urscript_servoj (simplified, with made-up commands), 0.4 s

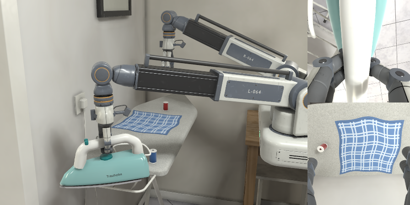R joints 8 113 175 0 -113 -98, 594 -248 1157, 0 0 -100, 0 100 0, 126, tips 0 -75 146, 12 74 147, -12 74 147. L joints 26 98 230 -2 -99 -86, 624 453 1015, -3 2 -100, -49 87 3, 0, tips 0 6 143, 12 0 144, -12 -1 144. Torso joints 659. Camera 209 1355 1451, 27 -92 -28, -96 -28 0
right: servoj([0.1454, 1.9729, 0.175, 0.0005, -1.9727, -1.7166])
right: rq_move(0)
right: set_thumb([0.000, -0.075, 0.146])
right: set_index([0.012, 0.074, 0.147])
right: set_middle([-0.012, 0.074, 0.147])
left: servoj([0.4463, 1.7134, 0.230, -0.0309, -1.7331, -1.5044])
left: rq_move(255)
left: set_thumb([0.000, 0.006, 0.143])
left: set_index([0.012, 0.000, 0.144])
left: set_middle([-0.012, -0.001, 0.144])
set_torso([0.659])

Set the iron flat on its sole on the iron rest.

right: servoj([0.1463, 1.9729, 0.175, 0.0009, -1.9724, -1.7173])
left: servoj([0.4346, 1.6929, 0.226, -0.0319, -1.7000, -1.7883])
left: set_thumb([0.000, -0.010, 0.134])
left: set_index([0.012, 0.012, 0.137])
left: set_middle([-0.012, 0.011, 0.138])
